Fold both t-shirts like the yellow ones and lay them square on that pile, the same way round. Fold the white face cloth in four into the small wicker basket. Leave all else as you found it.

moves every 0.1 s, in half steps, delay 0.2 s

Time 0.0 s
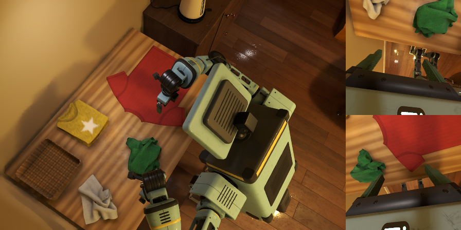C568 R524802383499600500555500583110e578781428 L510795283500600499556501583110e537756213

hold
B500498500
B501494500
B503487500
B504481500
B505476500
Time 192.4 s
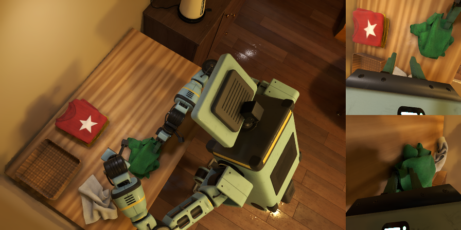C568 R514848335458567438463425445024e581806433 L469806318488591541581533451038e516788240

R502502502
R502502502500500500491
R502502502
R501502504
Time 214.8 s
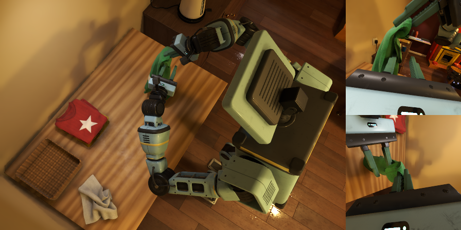C568 R518742409435575516428433518005e602741445 L525758408532503595595500467034e520794291

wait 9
L500500502
L503502505
L508506510
L510508512
L508508512500500500493
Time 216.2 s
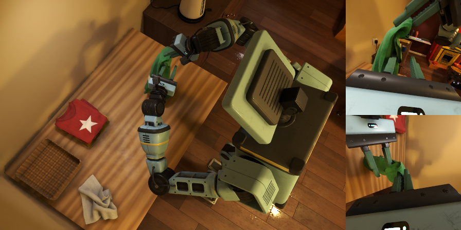C568 R518742409435575516428433518005e602741445 L525759409532503595595500467034e521794291

L502504509
L497500504500500500493
L496498501
L496498501500500500493
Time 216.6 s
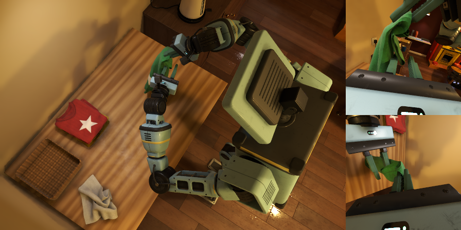C568 R518742409435575516428433518005e602741445 L526760411533503595595500467027e521795293

L495500503
L495500503500500500493
L495500503500500500493
L495500503500500500495
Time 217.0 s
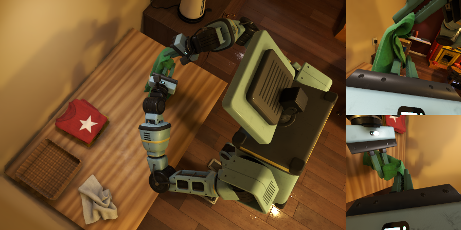C568 R518742409435575516428433518005e602741445 L525760411533503594595500467014e521795293

L496500501
L496500501
hold
hold
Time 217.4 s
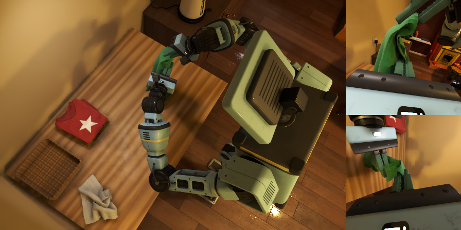C568 R518742409435575516428433518005e602741445 L524760412533503594595500467003e521795294

hold
hold
hold
hold
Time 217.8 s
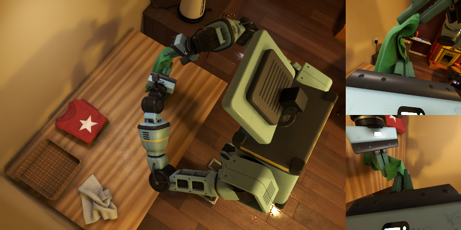C568 R518742409435575516428433518005e602741445 L524760412533503594595500467003e521795294

hold
hold
hold
hold
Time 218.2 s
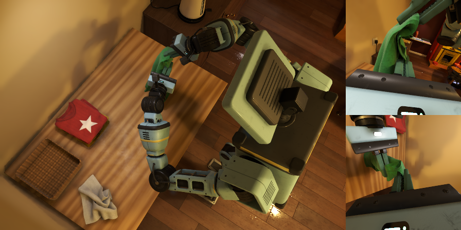C568 R518742409435575516428433518005e602741445 L524760412533503594595500467003e521795294

hold
hold
hold
hold
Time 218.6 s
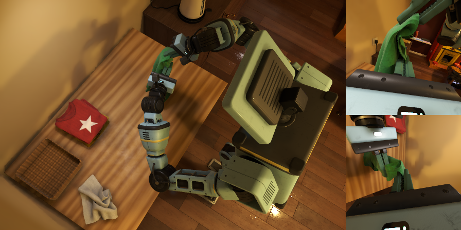C568 R518742409435575516428433518005e602741445 L524760412533503594595500467003e521795294

hold
hold
hold
hold
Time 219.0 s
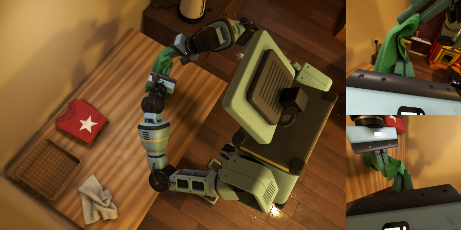C568 R518742409435575516428433518005e602741445 L524760412533503594595500467003e521795294

hold
hold
hold
hold
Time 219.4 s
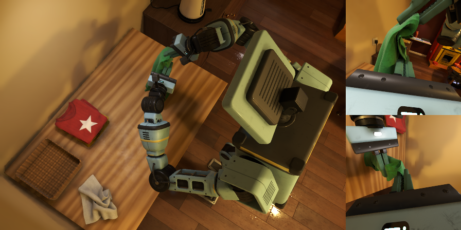C568 R518742409435575516428433518005e602741445 L524760412533503594595500467003e521795294

hold
hold
hold
hold
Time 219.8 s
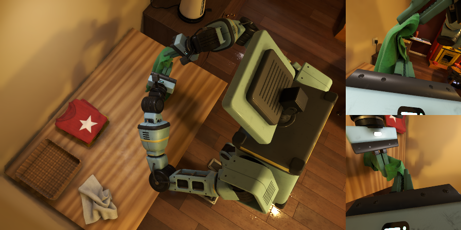C568 R518742409435575516428433518005e602741445 L524760412533503594595500467003e521795294

hold
hold
hold
hold
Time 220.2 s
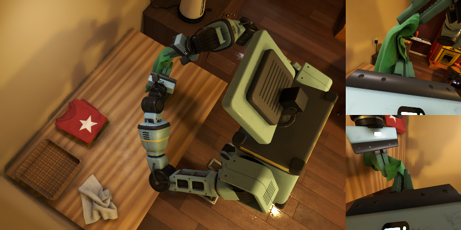C568 R518742409435575516428433518005e602741445 L524760412533503594595500467003e521795294

hold
hold
hold
hold
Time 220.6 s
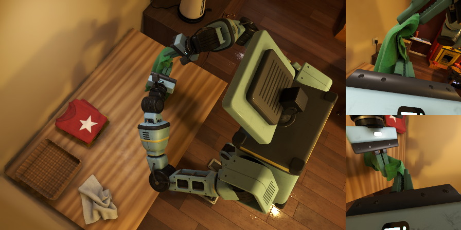C568 R518742409435575516428433518005e602741445 L524760412533503594595500467003e521795294

hold
hold
hold
hold
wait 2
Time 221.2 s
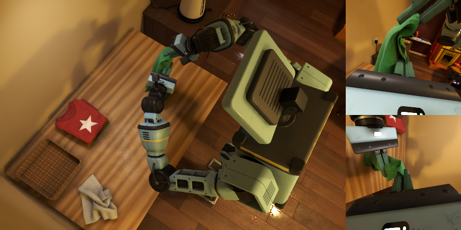C568 R518742409435575516428433518005e602741445 L524760412533503594595500467003e521795294

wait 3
R500490500500500502500 L500490500
R500478500501500504500 L500478500
R500468500501502504500 L500468500
R500464500501502504500 L500464500
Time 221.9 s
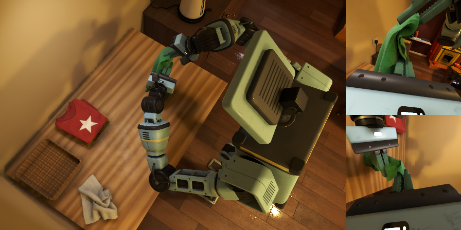C568 R518741409435574516428433518005e602741445 L524759412533503594595500467003e521794294

R498456500501500506500 L500458500
R500452500501500506500 L500454500
R500450500501500506500 L500450500
R500448500502500509500 L500448500
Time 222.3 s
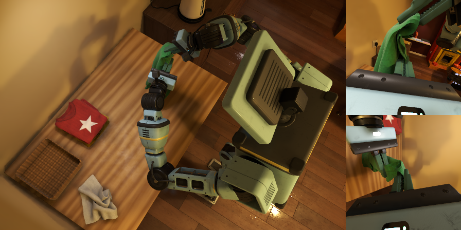C568 R518733409432572517430430517005e602736444 L524751412532503595595500467003e519790296

R500448500502500509500 L500448500
R500450500501500506500 L500450500
R500454500501500506500 L500454500
R500460500501500506500 L500462500
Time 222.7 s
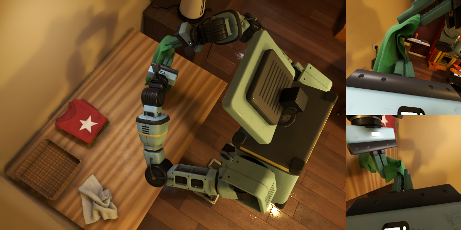C568 R518722409429568518434426516005e602731442 L524740412533503594595500467003e516784299

R500468500 L500468500e491474502
R500474500501500504514 L500474498
R500486500502500502508 L498484498
R500496500500500500519 L496494497
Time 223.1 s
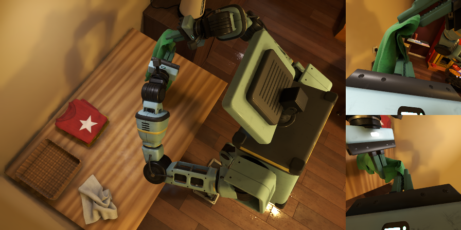C568 R518713409426565518437424516005e602726440 L524732412533503595595500467003e514778301

L494496497
R502498500500500500515 L494496497
R512492502 L495496495
R523484506500500502517 L495496495
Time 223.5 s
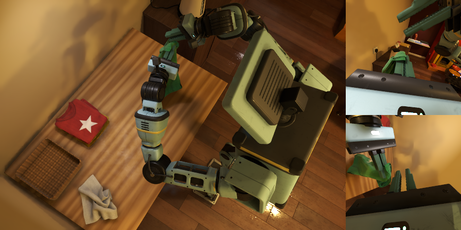C568 R518712409426565518437424515013e602725440 L523729412532503595595500467003e514776300

R529482508 L496496497
R529482508500500500503 L496496497
R529482508 L494496497
R529482508 L495494495
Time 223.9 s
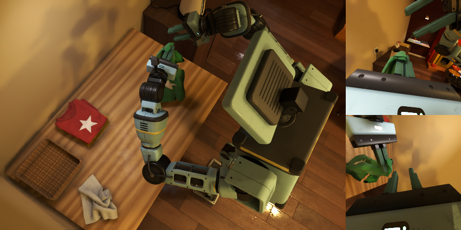C568 R522709410425564518438423515030e604724442 L522729411532503595595500467003e514776300

R529482508e518484512 L497494495
R531484510e527480517 L496496497
R532502524499498504500e542496537 L496498497497498506500
R535522539501494506505e549522552 L496494497496498509500
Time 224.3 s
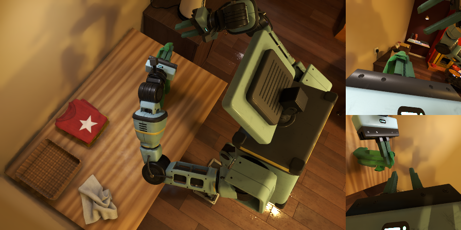C568 R529705411425564518438423515033e608722444 L521728410532503595595500468003e513775300

R535538550499492506500e550546558 L494498497493496513500
R535538550498492508497 L493498497493496515500
R534534543500492508500 L493492495493494517500
R531538541500492508500 L493496495490494519500
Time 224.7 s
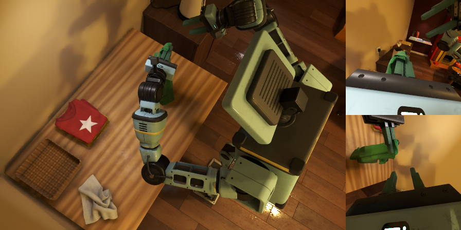C568 R536709419423561516440421513038e618726454 L520727409530508595595505469003e512773299

R530536536500492508500 L493492493490494520500
R526538534498492508500 L491494492490494522500
R523538527498492508500e544556527 L489494492489492524500
R518540522500492508500e541558522 L487492491487492526500
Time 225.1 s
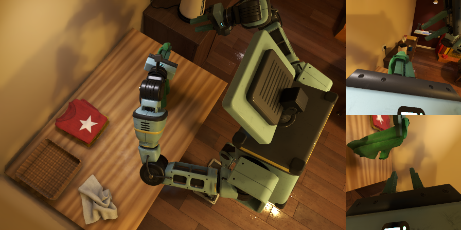C568 R544716427418556512445417509035e629737463 L519726408525517595595517472003e511766298

R513540515500492508500 L487490491487492526500
R509540508500492508500 L487490491487492528500
R506542501500492508500 L487492491487490528500
R502542498498492508505 L486490489486490530500
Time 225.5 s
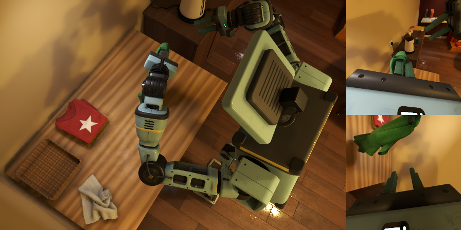C568 R548725432414550506450413506035e639748468 L516724406515529594592532476003e509758297

R501542496498492508500 L486488489486490530500
R501544496500494508497 L486490489486490530500
R503544496500494508500 L488490490486492530500
R503544496500492508500 L488488490486492530500
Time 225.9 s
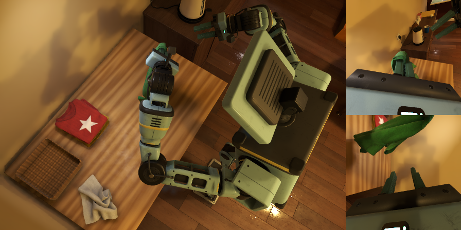C568 R549734432411545501455411504040e646757469 L513722404500540592584549478003e509750296

R501544494500492510500 L488488490487490528500
R501546496498492510500 L485488491487490528500
R501548496498492508500 L485488491487492528500
R503548494500492508504 L488488490487492526500
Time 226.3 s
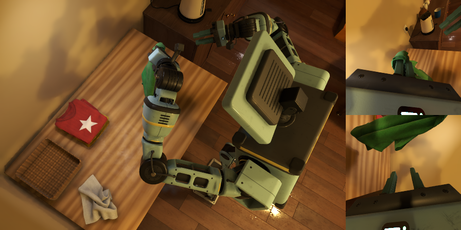C568 R549743431408538497462408501037e653765469 L510720402485547587573565478003e509742296

R501548494500492508500 L490490490487492524500
R501550494500492508500 L490488490490494522500
R501550494500492508500 L489490492490494520500
R499550494500492508500 L489490492492494521500
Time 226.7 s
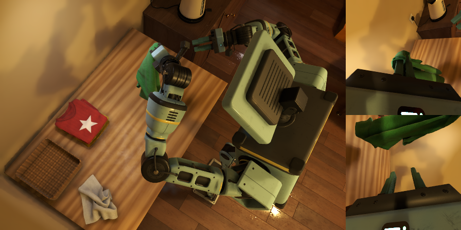C568 R549754430406532491468405499041e661772468 L507717400470551581561576475003e510736296

R499550494498492508500 L491490494492494519500
R499552494498494508503 L491492492493494515500
R499552494500494510500 L495494495493496513500
R500550492500492508496 L495494495494496511500
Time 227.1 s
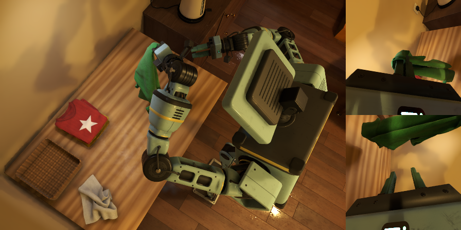C568 R549764429405526485474404497041e668777466 L505715398459550576550582473003e511732296

R499532494 L496496497497498507500
R500512498500498502500
hold
hold
